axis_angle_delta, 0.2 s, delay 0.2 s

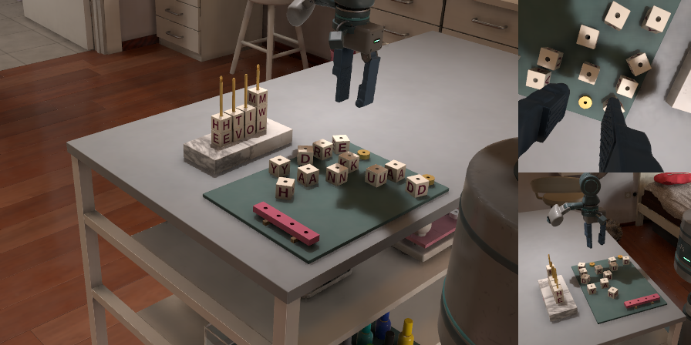R 559 -89 155, 1 0 -100, 99 16 1, 36. Base. Camera -387 827 679, 70 -53 -47, -59 -81 2

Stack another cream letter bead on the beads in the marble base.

position: -7.5 -3.2 -5.2; rotation: -0.43 0.90 0.05 0.4
base: 0.0 0.0 0.0
